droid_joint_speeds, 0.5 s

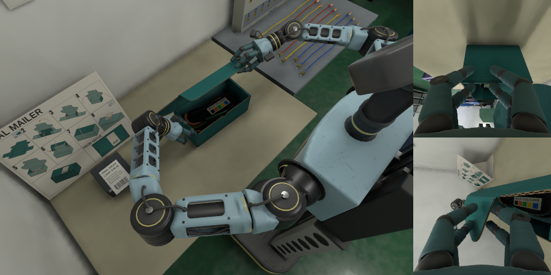R joints 52 69 -56 115 -54 37 -56, 490 -105 1056, 32 88 -34, -4 -35 -94, 14, tips 19 -15 131, 19 16 131, -19 14 131, -19 -22 133. L joints 85 58 -98 94 -60 62 20, 486 173 914, -4 -58 -82, 100 -7 0, 25, tips 19 20 131, 19 -21 131, -19 -20 131, -19 21 131. Torso joints 691. Base. Camera 87 436 1722, 35 -33 -88, -70 -72 -1

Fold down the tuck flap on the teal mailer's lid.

[-0.17, -0.06, 0.09, -0.06, -0.04, 0.00, -1.17, 0.90, 0.000, 0.000, 0.000, 0.000, -0.002, -0.001, 0.000, 0.000, 0.000, 0.000, 0.011, -0.004, 0.00, 0.00, 0.00, 0.01, 0.00, 0.00, 0.01, 0.78, 0.000, 0.000, 0.000, 0.000, 0.000, 0.000, 0.000, -0.002, -0.001, 0.000, 0.000, 0.000, 0.001, 0.000, 0.000, 0.000]
